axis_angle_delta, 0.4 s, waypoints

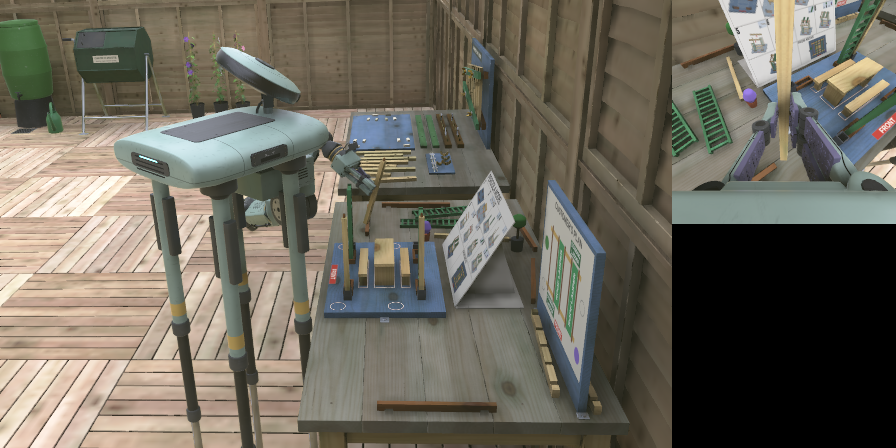R 528 -48 196, 8 -84 -53, -100 -9 0, 14. Base. Camera -1053 -1433 962, 66 64 -39, 69 -72 -4

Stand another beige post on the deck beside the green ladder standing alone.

position: -4.6 -1.0 1.0; rotation: -0.32 0.04 -0.95 25.7; gripper: 0.0
base: 0.0 0.0 0.0
